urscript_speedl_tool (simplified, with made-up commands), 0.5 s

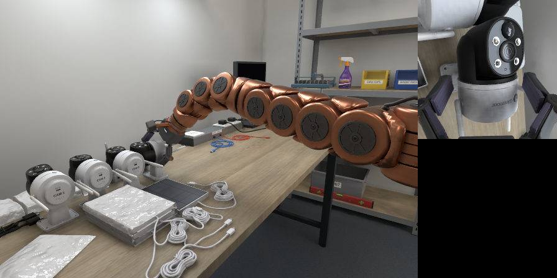R -194 256 790, -66 72 20, -53 -64 56, 96. Camera 1091, -1 26 97, 100 2 0

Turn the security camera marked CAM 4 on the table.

speedl(in_tool([-0.001, 0.000, 0.001, 0.00, 0.00, 0.00]), a=5)
rq_move(72)
